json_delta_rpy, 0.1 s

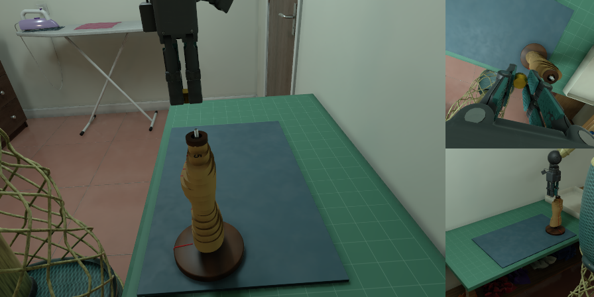R 624 -176 324, -1 1 -100, 3 -100 -1, 23. Camera 653 -638 498, 5 84 -54, 99 -9 -5

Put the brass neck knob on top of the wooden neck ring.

{"arm": {"position": {"x": 2.5, "y": -18.5, "z": 7.8}, "rotation": {"roll": 0.0, "pitch": 0.1, "yaw": -1.1}, "grip": 0.16}}
